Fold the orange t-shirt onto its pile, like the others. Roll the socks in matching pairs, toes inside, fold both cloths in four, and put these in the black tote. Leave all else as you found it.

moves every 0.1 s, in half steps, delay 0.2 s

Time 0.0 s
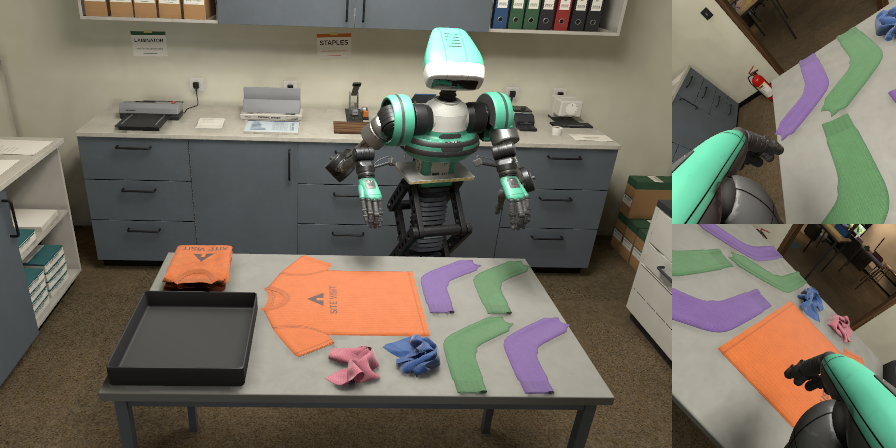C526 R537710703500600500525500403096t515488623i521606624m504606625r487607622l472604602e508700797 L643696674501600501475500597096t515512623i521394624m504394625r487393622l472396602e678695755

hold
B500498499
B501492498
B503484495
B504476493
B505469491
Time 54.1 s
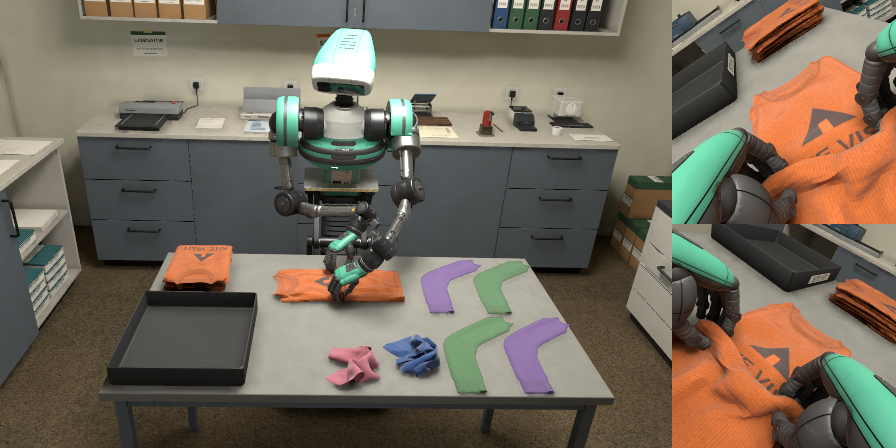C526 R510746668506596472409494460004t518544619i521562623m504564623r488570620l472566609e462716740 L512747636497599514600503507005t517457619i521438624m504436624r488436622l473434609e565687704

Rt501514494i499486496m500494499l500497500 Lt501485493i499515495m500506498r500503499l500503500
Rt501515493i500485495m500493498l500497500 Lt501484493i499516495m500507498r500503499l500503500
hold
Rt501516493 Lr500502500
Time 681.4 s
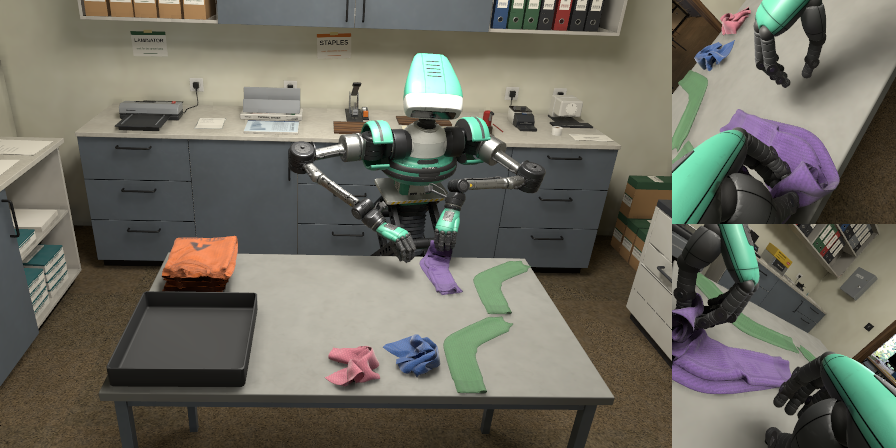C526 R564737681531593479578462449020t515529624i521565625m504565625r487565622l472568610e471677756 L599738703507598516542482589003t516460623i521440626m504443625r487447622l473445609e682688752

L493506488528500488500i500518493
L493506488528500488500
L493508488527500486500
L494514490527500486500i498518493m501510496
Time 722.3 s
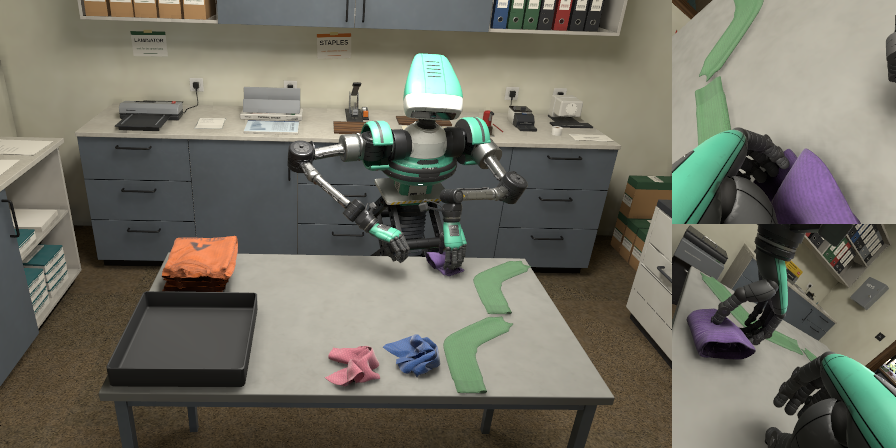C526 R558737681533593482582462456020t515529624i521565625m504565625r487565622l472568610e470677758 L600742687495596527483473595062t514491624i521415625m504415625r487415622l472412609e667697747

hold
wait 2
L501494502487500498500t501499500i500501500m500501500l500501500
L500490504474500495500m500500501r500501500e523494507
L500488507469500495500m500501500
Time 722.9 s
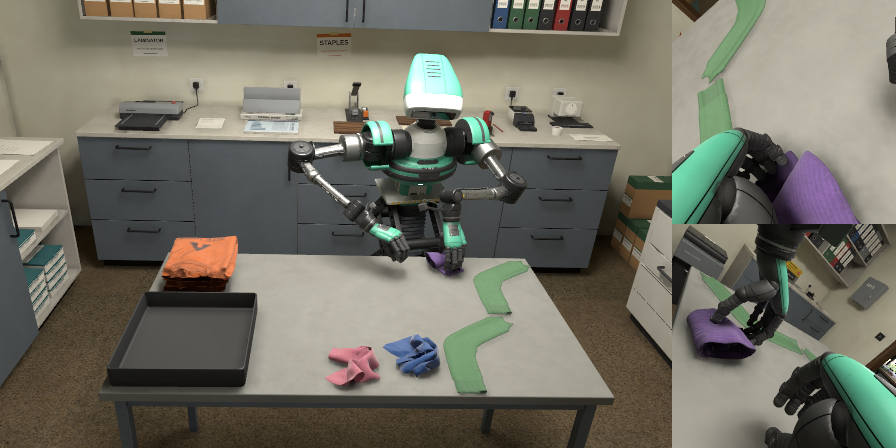C526 R558737681533593482582462456020t515529624i521565625m504565625r487565622l472568610e470677758 L600741686496597525483475595067t514494624i521412625m504412625r487413621l472410609e667697747

L500488507469500495500t500499500m500501500
L498490508468500494500
L497488507468500494500t500500501m500499500r500499500l500499500
L499490506469500495500t500501500m500499500
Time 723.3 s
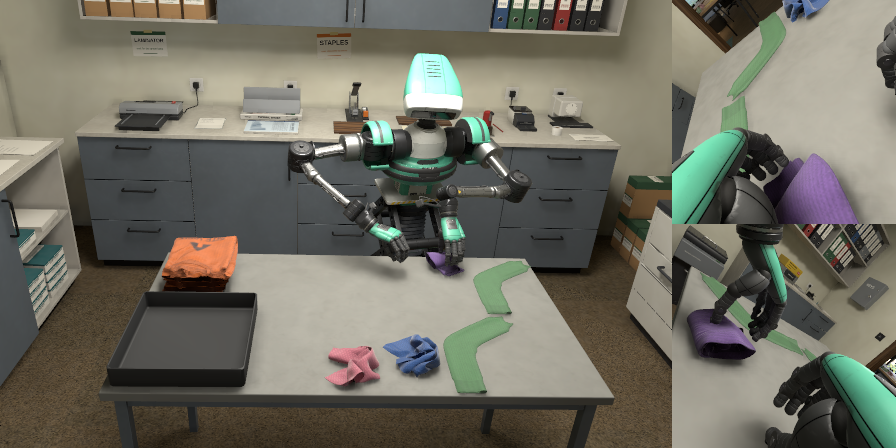C526 R558737681533593482582462456020t515529624i521565625m504565625r487565622l472568610e470677758 L600739687500600498483502599065t515493624i521413625m504413625r487413621l472411609e673697749

L501490506469498495500t500502500i500498500m500498500r500498500
L500490507471498494500l500499500
L497490507472500493500t500498500i500502500m500502500r500502500l500502500e506496501
L497494507481500495500t500495500i500504500m500502500r500507500l500507500
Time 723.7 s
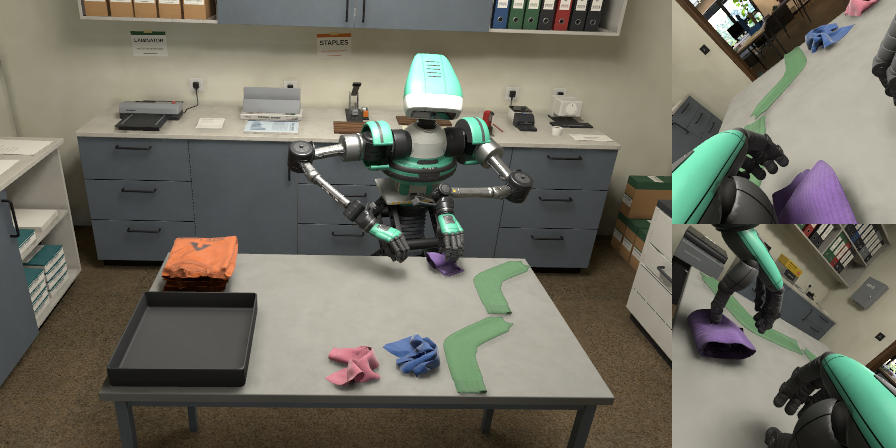C526 R558737681533593482582462456020t515529624i521565625m504565625r487565622l472568610e470677758 L600736687504597476483525595068t515494624i521412625m504412625r487412621l472410609e675698751

L500498507489500497500t500498500r500502500l500501500
L501502509493500500500t500498500r500504500l500502499
L500500507493500500500t500491500i499506500m500503500r500504500l500503499
L498500508493500500500t500498500i500503500m500502500r500502500l500501500
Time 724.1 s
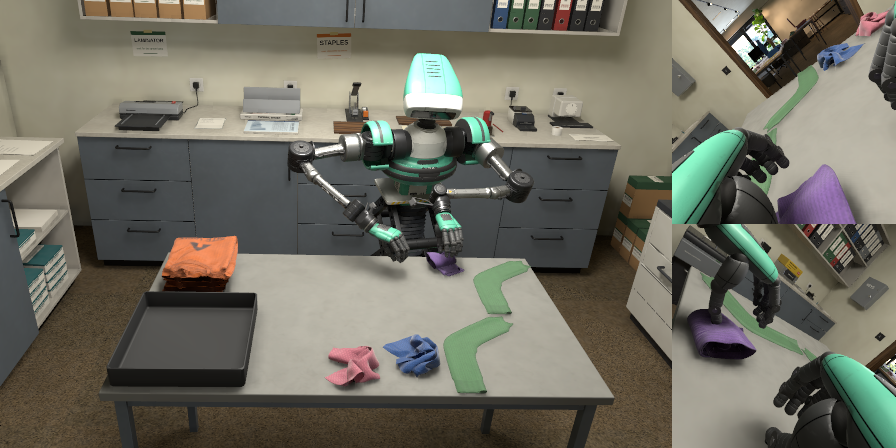C526 R558737681533593482582462456020t515529624i521565625m504565625r487565622l472568610e470677758 L600736688506593465484536592062t515491624i521416625m504414625r487416622l472414609e676698751

L496500509492500498500t500496500i500506500m500505500r500504500l500504500
L498500508492500498500t500497500m500505500
L499500510492500498500t500496500i500505500m500505500r500505500l500504500
L499500510489500497500t500496500i500504500m500505500r500504500l500504500
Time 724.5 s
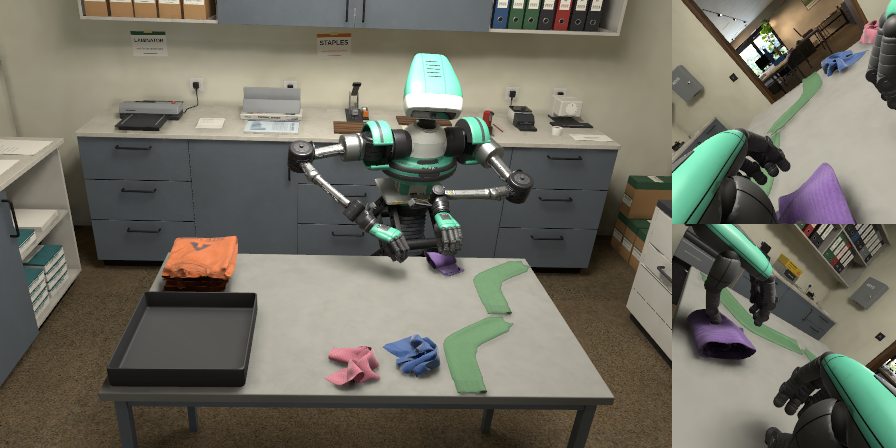C526 R558737681533593482582462456020t515529624i521565625m504565625r487565622l472568610e470677758 L599736689507591460484541590052t515487624i521421625m504417625r487420622l472418609e676699751

L498500508489500497500t500496500i500504500m500505500r500505500l500505500
L498502508489500497500t500496500i500504500m500505500r500504500
L499502510486500497500t500496500i500504500m500505500r500505500l500505500
L499502510485500498500t500496500i500504500m500505500
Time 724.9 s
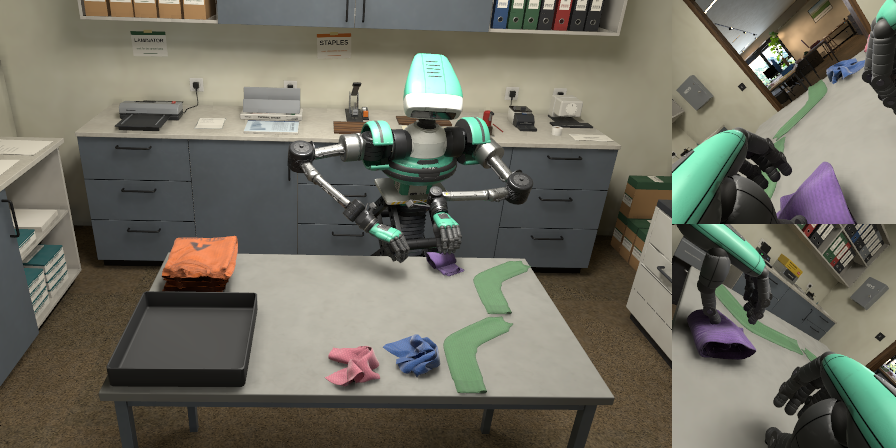C526 R558737681533593482582462456020t515529624i521565625m504565625r487565622l472568610e470677758 L599736691509587452485549586040t515481624i521427625m504425625r487426622l472424609e675700752

L498500508487500498500t500496500i500503500m500505500r500503500l500503500
L499502506503500501500t500496499m500501500r500504500l500504500e499496498
L499502503518500503500t500488497i500506499m500503499r500505500l500505500e502492496
L502500499528500504500t500499500i500500501m500501500r500502500l500502500
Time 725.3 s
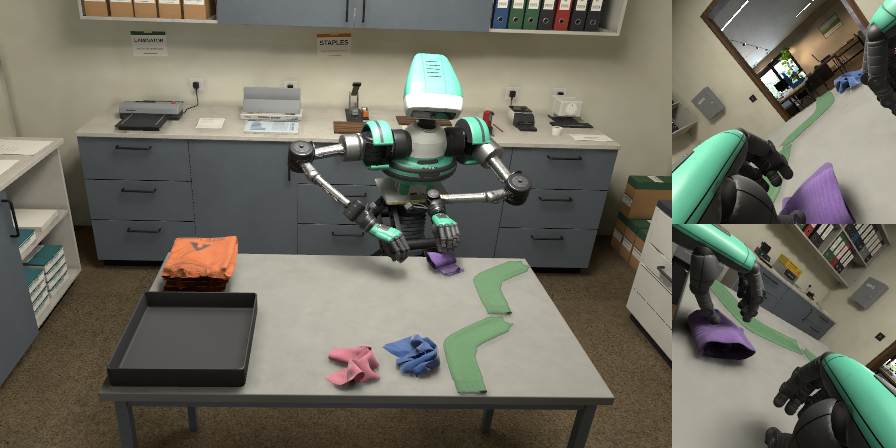C526 R558737681533593482582462456020t515529624i521565625m504565625r487565622l472568610e470677758 L599736693509583446486555582032t515477624i521431625m504430625r487430622l472428609e675701752

L502502499531500505500t500495500i500502500m500503500r500503500l500503500
L500502500532500506500t500504501i500498500m500500501r500497500l500497500
L498502501530500507500t500503501i500499500
L500502500529500506500m500499500
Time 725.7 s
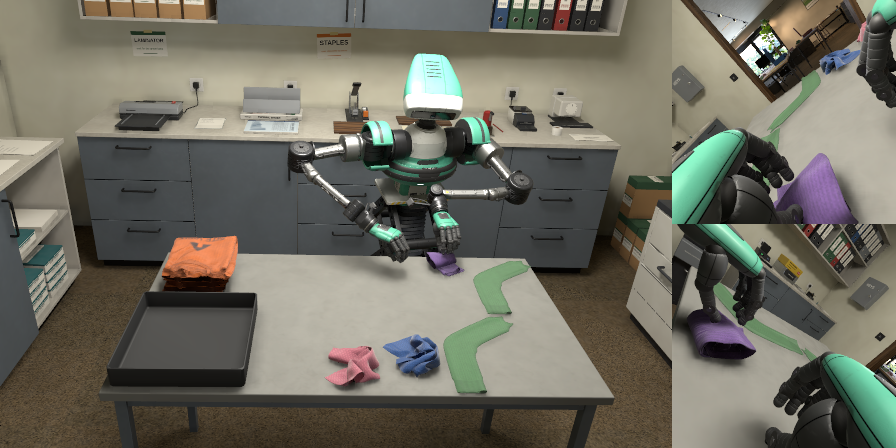C526 R558737681533593482582462456020t515529624i521565625m504565625r487565622l472568610e470677758 L599737693506594467484534593023t515471624i521433625m504432625r487434622l472432609e676700752

L502504499531500505500t500503500i500499500r500498500l500498500e497490495
L502504499531500505500i500499500
L499502498529500506500t500502500i500498500m500498500r500499500l500499500
L498504501528500507500r500499500l500499500
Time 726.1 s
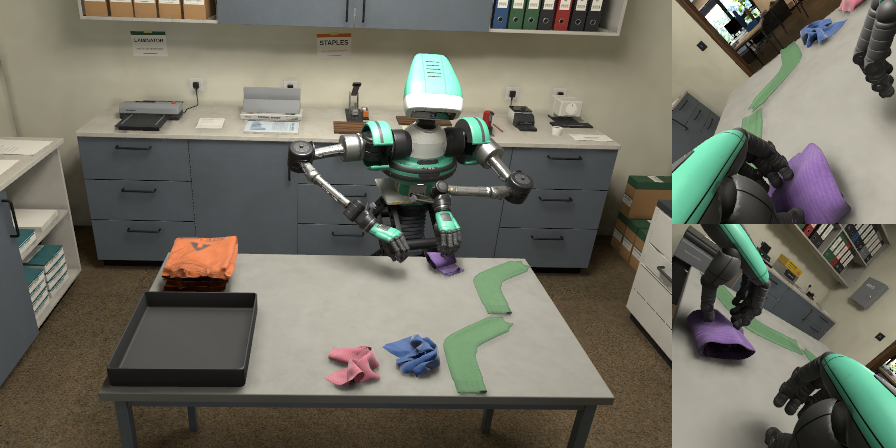C526 R558737681533593482582462456020t515529624i521565625m504565625r487565622l472568610e470677758 L599738694503599489483512598029t515475624i521431625m504431625r487430622l472428609e675698751

L500504500528500507500t500502500i500498500m500498500r500498500l500498500
L502504499526500505500
L501506497524500504500t500503500i500498500m500498500r500497500l500497500
L501508497524500504500i500498500m500498500
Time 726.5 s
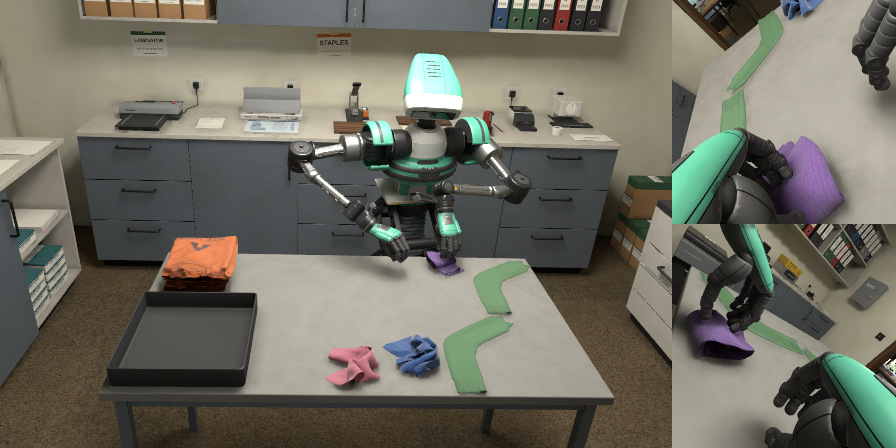C526 R558737681533593482582462456020t515529624i521565625m504565625r487565622l472568610e470677758 L599739695498600510482490598033t515477624i521429625m504429625r487428622l472427609e673699750

L500508500524500504500t500502500i500498500m500497500r500498500l500497500
L500508500521500504500t500502500i500497500m500497500r500498500
L500508500518500503500t500502500
hold
